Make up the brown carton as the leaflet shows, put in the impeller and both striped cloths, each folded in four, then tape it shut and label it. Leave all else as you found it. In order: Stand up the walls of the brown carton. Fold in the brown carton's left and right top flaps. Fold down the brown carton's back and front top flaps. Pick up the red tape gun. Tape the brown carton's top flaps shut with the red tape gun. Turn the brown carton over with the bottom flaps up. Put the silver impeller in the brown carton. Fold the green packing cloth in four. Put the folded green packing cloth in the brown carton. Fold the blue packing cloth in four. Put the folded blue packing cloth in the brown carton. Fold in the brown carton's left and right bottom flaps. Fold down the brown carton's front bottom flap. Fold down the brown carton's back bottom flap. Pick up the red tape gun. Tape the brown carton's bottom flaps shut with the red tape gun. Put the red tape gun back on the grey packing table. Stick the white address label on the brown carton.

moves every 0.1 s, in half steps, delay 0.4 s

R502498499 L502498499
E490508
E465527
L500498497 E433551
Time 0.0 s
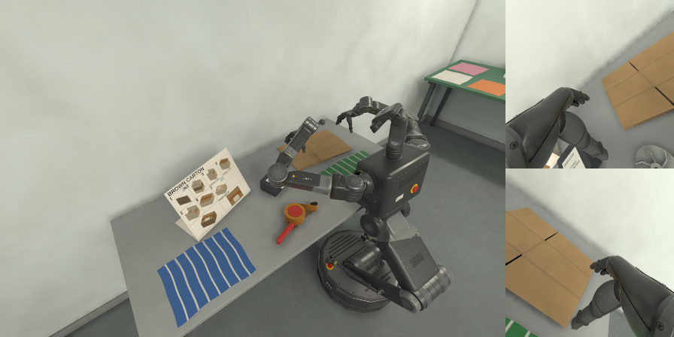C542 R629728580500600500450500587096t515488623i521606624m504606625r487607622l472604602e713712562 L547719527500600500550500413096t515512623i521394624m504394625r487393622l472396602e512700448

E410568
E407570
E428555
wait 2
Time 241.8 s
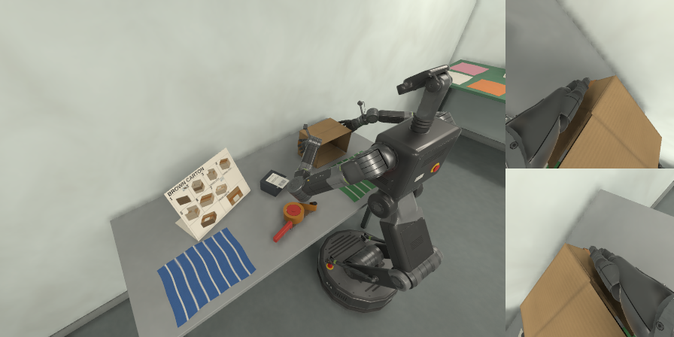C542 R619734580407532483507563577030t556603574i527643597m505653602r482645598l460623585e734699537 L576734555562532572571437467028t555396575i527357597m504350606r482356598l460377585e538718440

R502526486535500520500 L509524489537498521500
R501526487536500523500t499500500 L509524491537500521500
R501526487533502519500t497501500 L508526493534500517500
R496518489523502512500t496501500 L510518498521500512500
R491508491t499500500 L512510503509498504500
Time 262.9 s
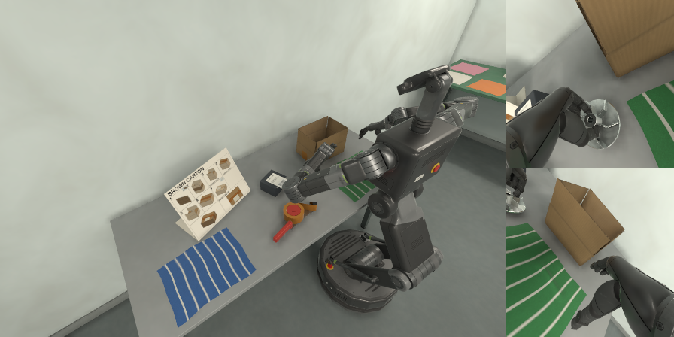C542 R659733547500600500424500565096t515488623i521606624m505607625r488607622l472605602e756675526 L569757507514598484566479427012t517472624i515436626m506455563r490457556l478458551e530710434

L503432503503504503500
R501498498 L502430505505506504500t503474491i505527489
L502430505504506502500
L506426516504506502500e492466533
R498498499 L510424526504506502500e491446549
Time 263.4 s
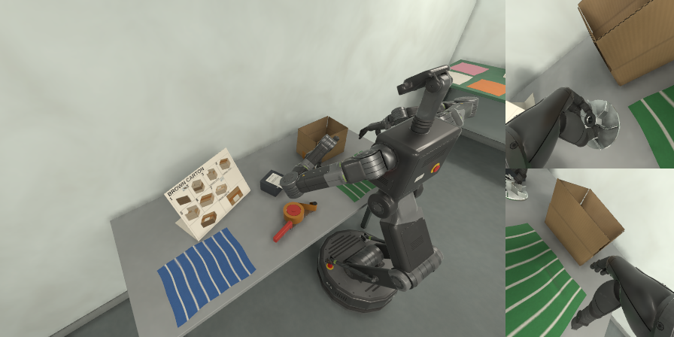C542 R659733547500600500424500565096t515488623i521606624m505607625r488607622l472605602e756675526 L570743508511599487563483424011t516472624i515436625m506455563r490457556l478458551e527705438

L513420534503506503500e488426556
L513420534501506503500e489414554
L514420533501508503500e490410546
L515424535502508501500e498412543
L519444546e510438546
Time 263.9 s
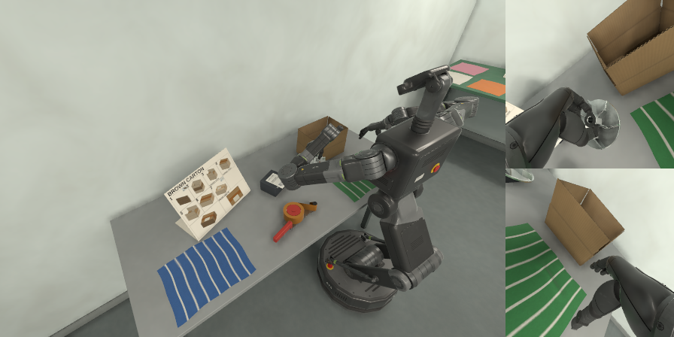C542 R660733547500600500424500565096t515488623i521606624m505607625r488607622l472605602e757675526 L571726512508599490560487421011t516472624i516436626m506455563r490457556l478458551e526697445

L521468560501502498500e526468555
L524484568499502497500e533488559
L525486571498504499500e536490558
L525484571498504499500e538486557
L524484568
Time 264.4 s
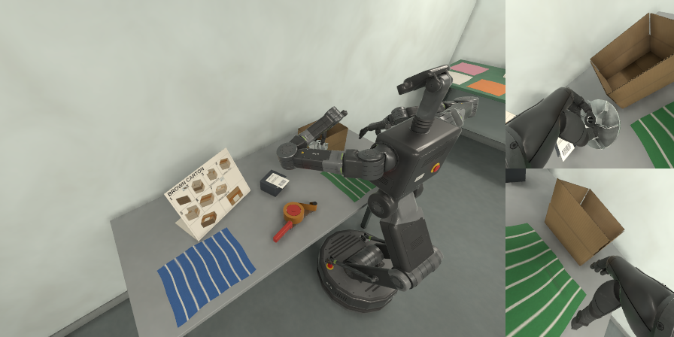C542 R660733547500600500424500565096t515488623i521606624m505607625r488607622l472605602e757675526 L575709521506599491555489417011t516472624i516436626m506455563r490457556l478458551e525677457

L524484568499502497500
L525486566
L522494567499502497500
L521504566498502499500
L518510567498502499500
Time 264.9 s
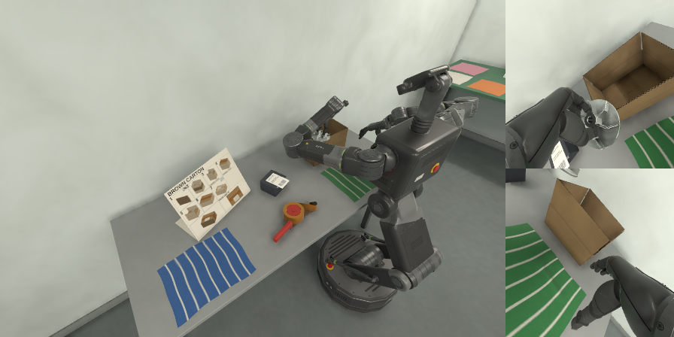C542 R660733547500600500424500565096t515488623i521606624m505607625r488607622l472605602e757675526 L581705538507599488553487416011t516472624i516436626m506455563r490457556l478458551e534674471

L518510567499504497500
L519510565
L520510564499502497500
L519512565498502499500
L518514563498502499500
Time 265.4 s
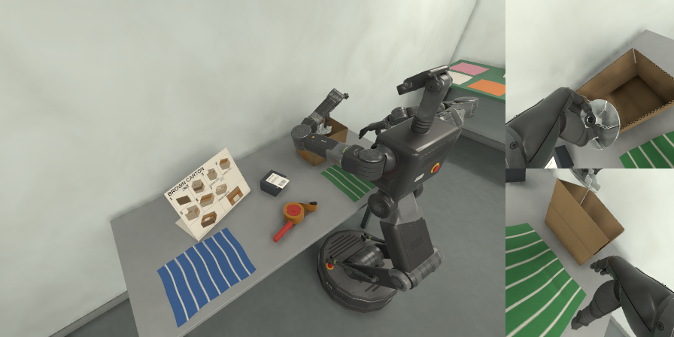C542 R660733547500600500424500565096t515488623i521606624m505607625r488607622l472605602e756675526 L587705555508599486552484416011t516472624i516436626m506455563r490457556l478458551e545672482

L512528542
L505544518e518514508
L499556502
L498556499
L499556502
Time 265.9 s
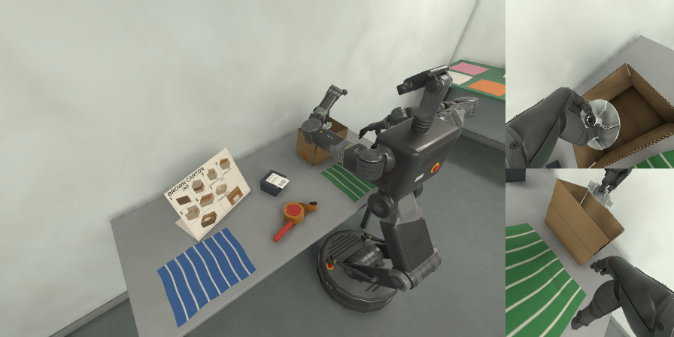C542 R660733547500600500424500565096t515488623i521606624m505607625r488607622l472605602e756675526 L591709572509598483549481415011t516472624i516436626m506455563r490457556l478458551e559671492

L501556503
L501556503
L502556501
L500556500t504474490e509520500
L499560497e504510500
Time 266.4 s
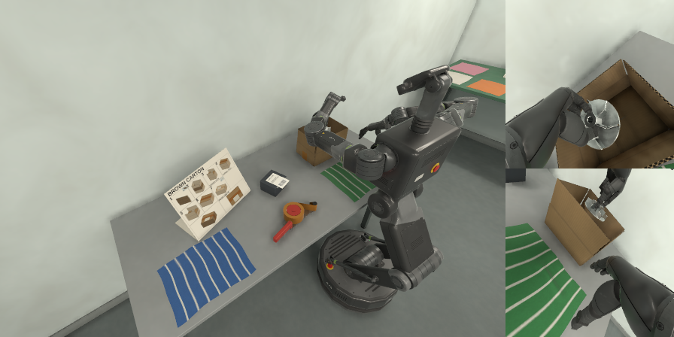C542 R659733547500600500424500565096t515488623i521606624m505607625r488607622l472605602e756675526 L592722575509598483549481415011t516472624i516436626m506455563r490457556l478458551e561677492

L499560497e507512499
L499562497e510522498
L499560497t501475491e514528498
L499564497e515532496
L499560497e517530497
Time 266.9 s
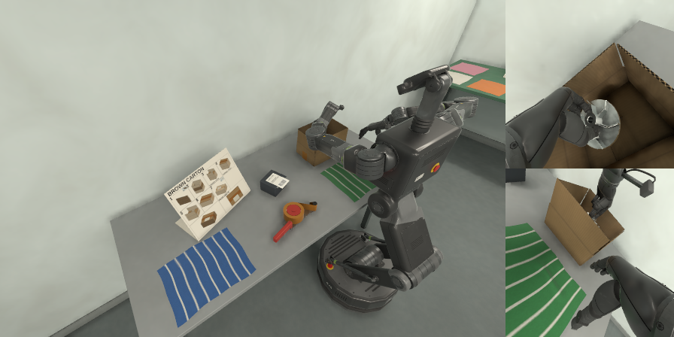C542 R660733547500600500424500565096t515488623i521606624m505607625r488607622l472605602e756675526 L593737576509598483549481415011t518471624i516436626m506455563r490457556l478458551e563683492

L499558497e519528497
L499536497
hold
hold
hold
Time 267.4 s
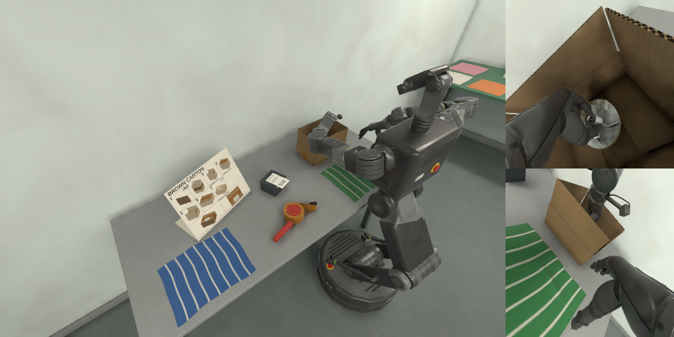C542 R660733547500600500424500565096t515488623i521606624m505607625r488607622l472605602e756675526 L593753576509598483549481415011t518471624i516436626m506455563r490457556l478458551e566689491

Lt500476491
hold
L499494497
hold
hold
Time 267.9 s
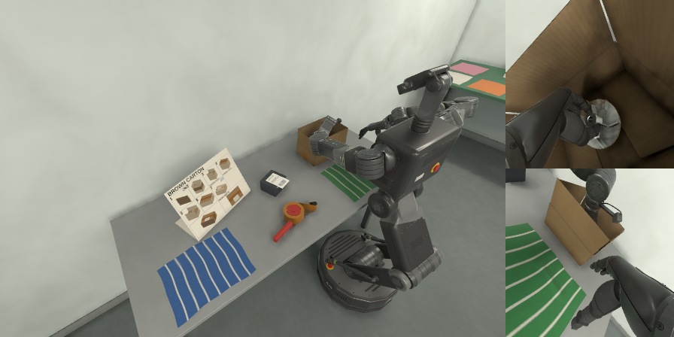C542 R660733547500600500424500565096t515488623i521606624m505607625r488607622l472605602e756675526 L593758576509598483549481415011t518471624i516436626m506455563r490457556l478458551e568691491

L500496496
hold
hold
L499500497
L499506497
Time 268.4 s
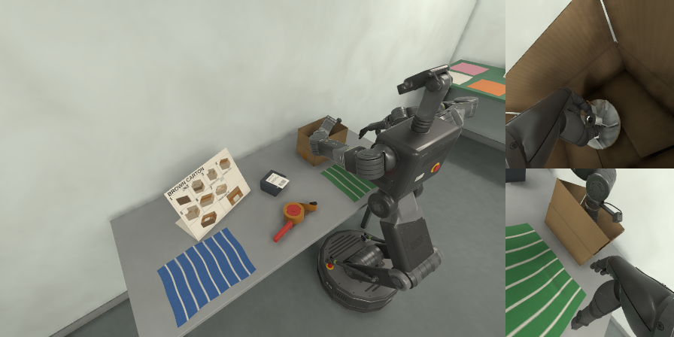C542 R660733547500600500424500565096t515488623i521606624m505607625r488607622l472605602e756675526 L592758576509598483549481415011t517471624i516436626m506455563r490457556l478458551e567691491

L499508497
L501508498
L499508497
L499510497
L499508497
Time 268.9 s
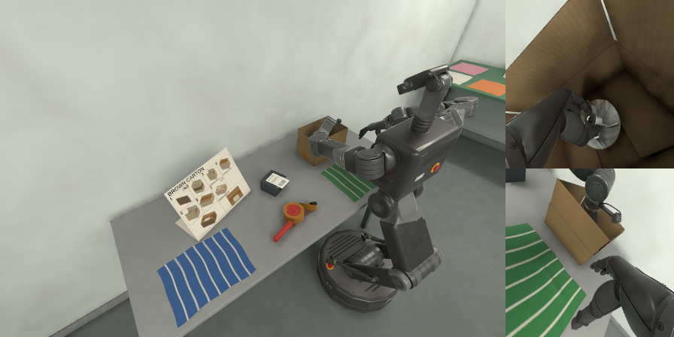C542 R660733547500600500424500565096t515488623i521606624m505607625r488607622l472605602e756675526 L592759576509598483549481415011t517471624i516436626m506455563r490457556l478458551e567692491

L499506497
L499502497
L499500497
hold
hold
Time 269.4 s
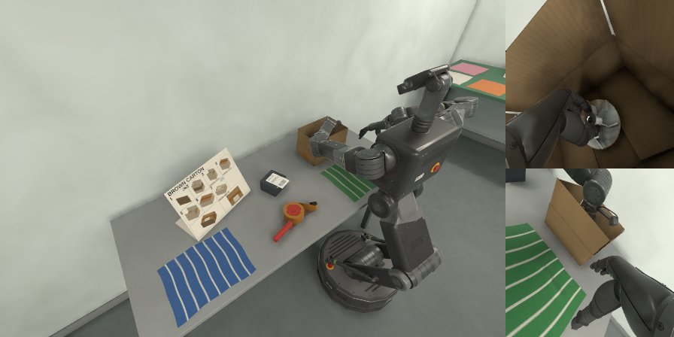C542 R660733547500600500424500565096t515488623i521606624m505607625r488607622l472605602e756675526 L593762576509598483549481415011t517471624i516436626m506455563r490457556l478458551e569693491

hold
Lt500487496i501515495
Lt500501500i500501500
Li500499500
Lt500501500i501498500
Lt500501500i500498500
L499498497t500502500i500498500
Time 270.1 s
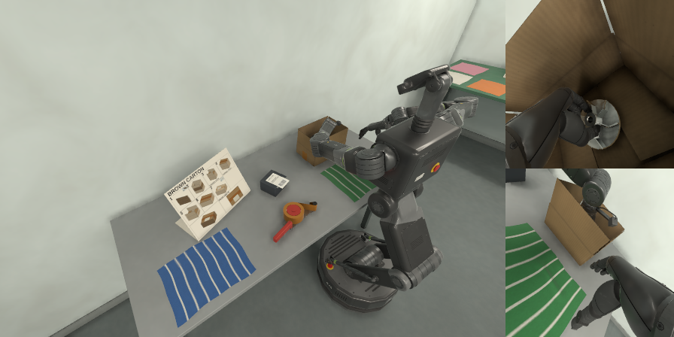C542 R660733547500600500424500565096t515488623i521606624m505607625r488607622l472605602e756675526 L592762576509598483549481415011t517472624i516436626m506455563r490457556l478458551e569694491

Lt499508500i500492499m500501504r500500503l500501503
Lm500502507r500501503
Lt498504500i499495499m500502507r500502507l500502506
Li499499500m500500506r500501504
L499492497m500499504l500500503
